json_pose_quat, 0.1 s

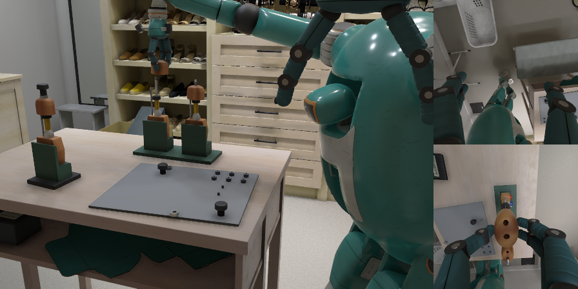R 531 -518 302, 0 0 -100, -43 -90 0, 33, tips 0 -25 145, 12 25 147, -12 25 147. L 301 437 381, -1 0 -100, 82 -58 -1, 126, tips 0 75 145, 12 -74 147, -12 -74 147. Base. Camera 485 837 466, -10 -95 -31, -99 10 0
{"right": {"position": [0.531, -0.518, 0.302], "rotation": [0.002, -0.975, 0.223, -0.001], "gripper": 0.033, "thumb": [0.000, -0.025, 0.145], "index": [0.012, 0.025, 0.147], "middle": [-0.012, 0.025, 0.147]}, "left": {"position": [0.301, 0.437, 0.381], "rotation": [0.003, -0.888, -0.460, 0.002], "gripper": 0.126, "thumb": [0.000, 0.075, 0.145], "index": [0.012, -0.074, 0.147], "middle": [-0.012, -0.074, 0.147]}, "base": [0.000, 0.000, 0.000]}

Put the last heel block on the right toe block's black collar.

{"right": {"position": [0.542, -0.523, 0.299], "rotation": [0.000, -0.975, 0.223, -0.002], "gripper": 0.018, "thumb": [0.000, -0.009, 0.139], "index": [0.012, 0.011, 0.143], "middle": [-0.012, 0.012, 0.143]}}
